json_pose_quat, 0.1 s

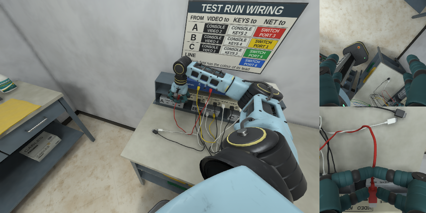R 444 -440 188, 2 -3 -100, 85 53 0, 0, tips 19 -5 109, 19 6 109, -19 12 107, -19 -12 107. L 499 276 575, 0 0 -100, 91 -43 0, 112, tips 19 66 131, 19 -66 131, -19 -66 131, -19 66 131. Base. Head -38 45. Camera 116 -52 646, 56 -44 -71, -62 -79 0
{"right": {"position": [0.444, -0.440, 0.188], "rotation": [0.014, 0.487, 0.873, -0.008], "gripper": 0.000, "thumb": [0.019, -0.005, 0.109], "index": [0.019, 0.006, 0.109], "middle": [-0.019, 0.012, 0.107], "ring": [-0.019, -0.012, 0.107]}, "left": {"position": [0.499, 0.276, 0.575], "rotation": [0.001, 0.844, 0.536, -0.001], "gripper": 0.112, "thumb": [0.019, 0.066, 0.131], "index": [0.019, -0.066, 0.131], "middle": [-0.019, -0.066, 0.131], "ring": [-0.019, 0.066, 0.131]}, "base": [0.000, 0.000, 0.000], "head": [-0.664, 0.785]}

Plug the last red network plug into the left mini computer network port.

{"right": {"position": [0.444, -0.441, 0.121], "thumb": [0.019, 0.006, 0.099], "index": [0.019, -0.011, 0.092], "middle": [-0.019, -0.004, 0.095], "ring": [-0.019, 0.003, 0.095]}, "left": {"position": [0.500, 0.276, 0.574], "rotation": [0.001, 0.844, 0.536, -0.002]}}
